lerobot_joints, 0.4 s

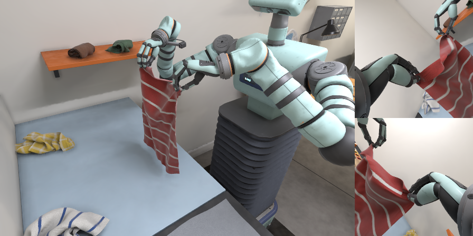R joints 55 35 0 123 76 -107 53, 535 -154 1170, 48 24 -84, 76 37 54, 0, tips 14 35 102, 18 48 104, 4 49 104. L joints 71 50 -30 118 72 -77 59, 536 55 1171, 44 -32 -84, -67 50 -54, 0, tips 13 -35 103, 18 -47 105, 3 -45 104. Torso joints 236. Base. Camera 854 492 1414, -49 -69 -53, -82 56 3
{"right_j1.pos": 55.2, "right_j2.pos": 34.7, "right_j3.pos": -0.4, "right_j4.pos": 123.0, "right_j5.pos": 76.4, "right_j6.pos": -107.2, "right_j7.pos": 53.4, "right_grip.pos": 0, "right_thumb_x.pos": 13.9, "right_thumb_y.pos": 35.1, "right_thumb_z.pos": 102.0, "right_index_x.pos": 17.7, "right_index_y.pos": 47.6, "right_index_z.pos": 103.6, "right_middle_x.pos": 3.5, "right_middle_y.pos": 48.7, "right_middle_z.pos": 104.1, "left_j1.pos": 70.7, "left_j2.pos": 50.3, "left_j3.pos": -30.3, "left_j4.pos": 118.1, "left_j5.pos": 72.1, "left_j6.pos": -77.0, "left_j7.pos": 59.4, "left_grip.pos": 0, "left_thumb_x.pos": 13.0, "left_thumb_y.pos": -35.2, "left_thumb_z.pos": 102.9, "left_index_x.pos": 17.9, "left_index_y.pos": -46.8, "left_index_z.pos": 104.7, "left_middle_x.pos": 3.2, "left_middle_y.pos": -45.4, "left_middle_z.pos": 104.2, "t1.pos": 235.9, "forward.pos": 0.0, "left.pos": 0.0, "turn_left.pos": 0.0}

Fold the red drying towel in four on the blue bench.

{"right_j1.pos": 51.3, "right_j2.pos": 34.6, "right_j3.pos": 1.8, "right_j4.pos": 128.0, "right_j5.pos": 76.5, "right_j6.pos": -104.6, "right_j7.pos": 51.6, "right_grip.pos": 0, "right_thumb_x.pos": 13.7, "right_thumb_y.pos": 38.0, "right_thumb_z.pos": 101.0, "right_index_x.pos": 17.5, "right_index_y.pos": 45.0, "right_index_z.pos": 102.7, "right_middle_x.pos": 3.6, "right_middle_y.pos": 47.7, "right_middle_z.pos": 103.7, "left_j1.pos": 66.9, "left_j2.pos": 51.2, "left_j3.pos": -28.6, "left_j4.pos": 123.7, "left_j5.pos": 68.7, "left_j6.pos": -75.1, "left_j7.pos": 61.0, "left_grip.pos": 0, "left_thumb_x.pos": 14.1, "left_thumb_y.pos": -42.4, "left_thumb_z.pos": 100.3, "left_index_x.pos": 17.3, "left_index_y.pos": -39.7, "left_index_z.pos": 101.8, "left_middle_x.pos": 3.4, "left_middle_y.pos": -43.9, "left_middle_z.pos": 103.6, "t1.pos": 235.9, "forward.pos": 0.1, "left.pos": 0.0, "turn_left.pos": 0.0}
